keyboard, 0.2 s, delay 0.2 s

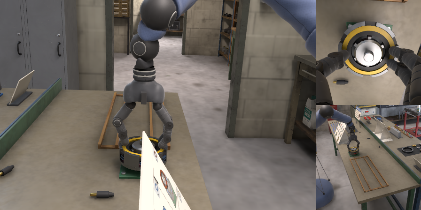R -26 398 882, 1 100 0, 100 -1 3, 82, tips 0 -52 176, 15 52 178, -15 52 178. Base. Camera 489, 1 32 95, 100 -4 0

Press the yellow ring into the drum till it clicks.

> a1 r5 z4 thumb 0 0 1
